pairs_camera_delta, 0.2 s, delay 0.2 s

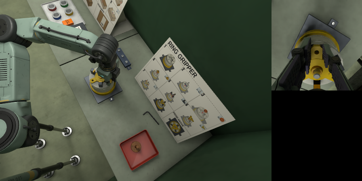R -123 -49 693, -10 35 93, -48 80 -35, 21. Base. Camera 760, 11 -35 -93

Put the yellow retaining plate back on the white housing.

rotation rx=+0.0 ry=-0.1 rz=+0.0 grip=+15 | base forward=+0 left=+0 turn_left=+0.0
